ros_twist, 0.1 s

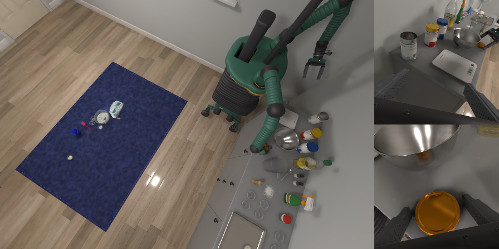R 379 -534 817, 51 50 -70, 70 -71 0, 101. L 429 132 1021, 35 -77 -53, -91 -41 -1, 110. Base. Camera -144 -1054 2012, -11 28 -95, 86 50 4

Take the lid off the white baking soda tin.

right_twist: {linear: {x: -0.002, y: -0.005, z: 0.021}, angular: {x: 0.00, y: 0.00, z: 0.00}}
right_gripper: {position: 0.101}
left_twist: {linear: {x: 0.000, y: 0.000, z: 0.000}, angular: {x: 0.00, y: 0.00, z: 0.00}}
left_gripper: {position: 0.110}
cmd_vel: {linear: {x: 0.000, y: 0.000}, angular: {z: 0.00}}
